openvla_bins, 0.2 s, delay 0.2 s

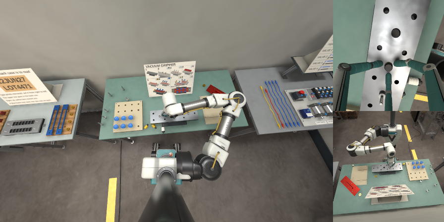R 21 34 921, 1 33 94, -22 92 -32, 28, tips 0 -22 199, 18 10 198, -17 10 198. Base. Camera 957, 0 -36 -93

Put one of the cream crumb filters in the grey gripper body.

128 124 118 128 128 128 56 128 128 128 128 128 128 127 128 128 128 128 128
